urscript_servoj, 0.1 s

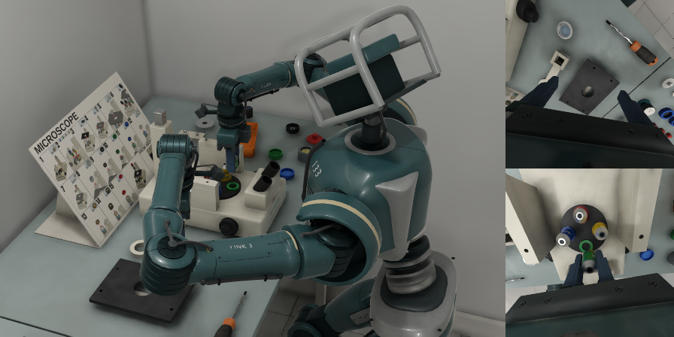R joints 91 46 -79 116 -84 101 -115, 396 -166 146, 0 -1 -100, 10 -99 0, 23. L joints 105 44 -88 115 -76 96 -85, 392 154 180, 1 0 -100, -39 92 0, 110. Torso joints 296. Base. Camera -169 1226 1161, 29 -77 -56, -94 -34 -1
servoj([1.5807, 0.7965, -1.3715, 2.0199, -1.4723, 1.7594, -2.0105]) # right
rq_move(201) # right
servoj([1.8239, 0.7693, -1.5436, 2.0067, -1.3275, 1.6786, -1.4890]) # left
rq_move(0) # left
set_torso([0.296])
set_base([0.000, 0.000, 0.0000])

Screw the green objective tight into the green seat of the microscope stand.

servoj([1.5365, 0.7831, -1.3968, 2.0338, -1.5251, 1.7165, -1.9904]) # right
rq_move(255) # right
